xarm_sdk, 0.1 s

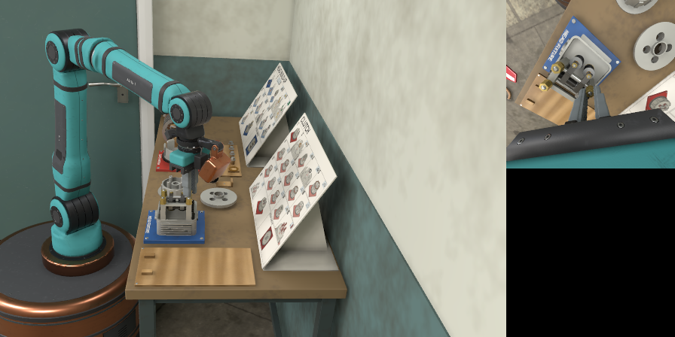R 414 -504 116, 1 -1 -100, 71 70 0, 13. Camera 266 -1710 776, 23 87 -44, 97 -22 7
arm.set_servo_cartesian([414.0, -504.3, 116.5, -179.9, 0.5, 134.8])
arm.set_gripper_position(101)

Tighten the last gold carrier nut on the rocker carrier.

arm.set_servo_cartesian([411.2, -500.7, 117.0, -180.2, -0.2, 98.7])
arm.set_gripper_position(1)
